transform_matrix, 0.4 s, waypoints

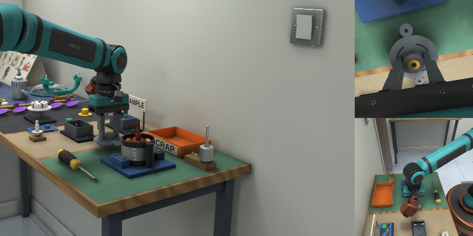R 716 42 49, 0 0 -100, -94 33 0, 38. Camera -278 -803 442, 83 51 -25, 53 -85 4
matrix: -0.329 -0.944 -0.002 0.716 -0.944 0.329 -0.001 0.042 0.002 0.002 -1.000 0.049; gripper: 0.038

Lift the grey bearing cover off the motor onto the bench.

matrix: -0.329 -0.944 -0.002 0.717 -0.944 0.329 -0.001 0.042 0.001 0.001 -1.000 0.024; gripper: 0.028
